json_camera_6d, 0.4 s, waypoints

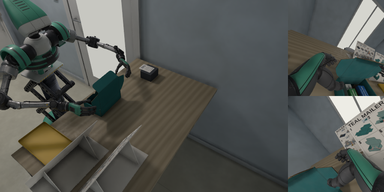R -334 54 1303, 81 -21 54, 57 48 -67, 71, tips 15 3 124, 21 90 125, 4 90 125, -12 90 122, -27 90 109. L -175 -168 1551, -34 89 -32, -91 -22 35, 71, tips 15 -6 124, 21 -93 126, 4 -91 126, -12 -92 122, -27 -93 108. Base. Camera 1931, -1 -73 -69
{"right": {"position": [-0.334, 0.054, 1.303], "rotation": [0.125, -0.851, -0.510, 0.569, 0.483, -0.665], "gripper": 0.071, "thumb": [0.015, 0.003, 0.124], "index": [0.021, 0.090, 0.125], "middle": [0.004, 0.090, 0.125], "ring": [-0.012, 0.090, 0.122], "little": [-0.027, 0.090, 0.109]}, "left": {"position": [-0.175, -0.168, 1.551], "rotation": [-0.238, -0.407, -0.882, -0.911, -0.221, 0.348], "gripper": 0.071, "thumb": [0.015, -0.006, 0.124], "index": [0.021, -0.093, 0.126], "middle": [0.004, -0.091, 0.126], "ring": [-0.012, -0.092, 0.122], "little": [-0.027, -0.093, 0.108]}, "base": [0.000, 0.000, 0.000]}

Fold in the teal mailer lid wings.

{"right": {"position": [-0.307, 0.040, 1.330], "rotation": [0.076, -0.764, -0.641, 0.528, 0.576, -0.623], "gripper": 0.070, "thumb": [0.015, 0.004, 0.124], "index": [0.021, 0.089, 0.125], "middle": [0.004, 0.090, 0.125], "ring": [-0.012, 0.090, 0.122], "little": [-0.027, 0.092, 0.108]}, "left": {"position": [-0.154, -0.162, 1.519], "rotation": [-0.071, -0.571, -0.818, -0.980, -0.111, 0.162], "gripper": 0.071, "thumb": [0.015, -0.003, 0.124], "index": [0.021, -0.089, 0.126], "middle": [0.004, -0.090, 0.126], "ring": [-0.012, -0.091, 0.122], "little": [-0.027, -0.092, 0.108]}, "base": [0.000, 0.000, 0.000]}
